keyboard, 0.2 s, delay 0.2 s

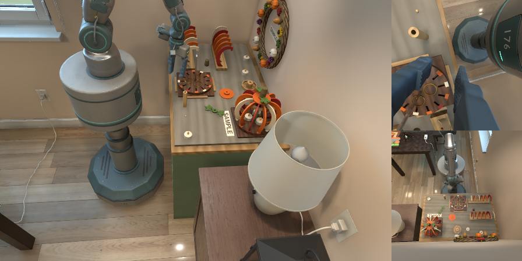R -66 771 992, -13 99 -8, -90 -9 43, 42. Base. Camera 1755, 5 77 63, 100 -6 0

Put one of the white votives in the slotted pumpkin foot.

> d12 f14 s52 i1 q11 j3
